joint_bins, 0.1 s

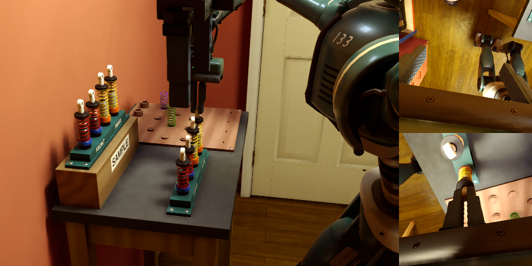R joints 113 38 -111 114 -77 76 163, 407 -135 143, 1 1 -100, 100 -4 1, 7. L joints 1 121 31 104 130 -108 29, 316 366 388, 0 0 -100, 0 -100 0, 110. Torso joints 405. Base. Camera 218 835 547, 17 -89 -43, -98 -19 1

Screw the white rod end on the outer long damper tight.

127 128 130 129 126 129 109 55 128 128 128 128 128 128 128 255 128 128 128 128
